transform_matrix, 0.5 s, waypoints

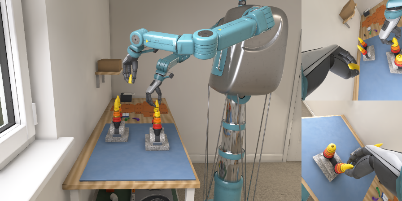R 446 -45 239, -27 -7 -96, 92 27 -28, 16, tips 15 30 124, 25 61 125, 6 62 125. L 581 144 404, -1 1 -100, -58 81 1, 17, tips 15 -27 125, 24 -59 125, 6 -58 125. Base. Camera 514 1286 573, -3 -97 -23, -100 2 1
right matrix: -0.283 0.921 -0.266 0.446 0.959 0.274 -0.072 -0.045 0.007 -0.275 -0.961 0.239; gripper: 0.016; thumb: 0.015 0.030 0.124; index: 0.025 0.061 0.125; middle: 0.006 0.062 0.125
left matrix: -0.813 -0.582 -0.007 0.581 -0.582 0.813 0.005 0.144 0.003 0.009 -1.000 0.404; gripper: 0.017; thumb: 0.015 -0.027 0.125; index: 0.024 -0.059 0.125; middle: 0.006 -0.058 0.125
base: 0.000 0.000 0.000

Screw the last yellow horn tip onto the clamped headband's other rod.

right matrix: 0.782 0.599 -0.172 0.445 0.624 -0.752 0.215 -0.046 -0.001 -0.275 -0.961 0.239; gripper: 0.002; thumb: 0.018 0.046 0.119; index: 0.023 0.053 0.123; middle: 0.006 0.055 0.122
left matrix: -0.813 -0.582 -0.007 0.581 -0.582 0.813 0.005 0.144 0.003 0.008 -1.000 0.404; gripper: 0.002; thumb: 0.016 -0.037 0.123; index: 0.023 -0.053 0.123; middle: 0.006 -0.055 0.124
